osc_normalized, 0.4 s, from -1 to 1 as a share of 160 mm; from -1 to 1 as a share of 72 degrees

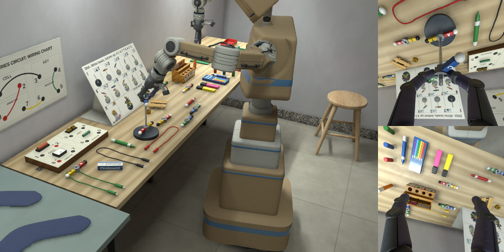R 376 -162 245, 0 0 -100, 0 100 0, 126, tips 0 -74 146, 0 74 147. L 505 419 181, 43 -27 -86, 52 85 -1, 18, tips 0 17 145, 0 -18 146. Base. Camera 68 1910 910, 14 -86 -49, -98 -18 3

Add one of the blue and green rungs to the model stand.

[0.000, 0.000, 0.000, 0.000, 0.000, 0.000, -1.00, 0.000, 0.000, 0.000, 0.000, 0.000, 0.000, -0.001, -0.001, -0.423, 0.000, 0.000, 0.000, 0.94, 0.000, 0.000, 0.000, 0.000, 0.000, 0.000, 0.000, 0.000, 0.000]
